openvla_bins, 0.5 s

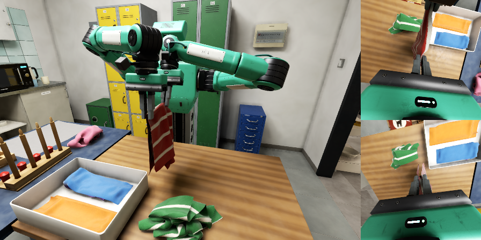R -99 -16 516, -2 96 26, -96 -10 26, 10. L -57 -64 635, -11 99 -2, -96 -10 26, 4. Base. Camera 516, 0 -93 -38

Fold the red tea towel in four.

166 131 162 137 129 126 13 166 132 161 138 129 125 9 128 128 128
